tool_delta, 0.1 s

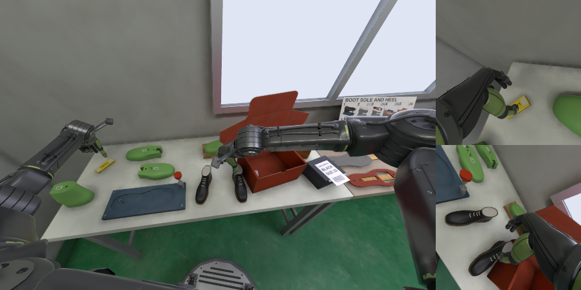R 44 465 351, 15 99 -2, -55 10 83, 60, tips 15 9 124, 24 84 125, 6 84 125, -10 40 66, -21 39 60. L -578 533 485, 1 100 0, 84 0 -54, 50, tips 15 -15 124, 23 -79 125, 6 -79 125, -10 -40 66, -22 -39 60. Base. Camera 608, 0 70 71, 100 0 0

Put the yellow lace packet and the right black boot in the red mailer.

R520519505500496482500t500499500i500500500m500499500r500500500l500500500 L500500500500500500501t500500500i500500500m501500500r500500501l500500500 B500500500
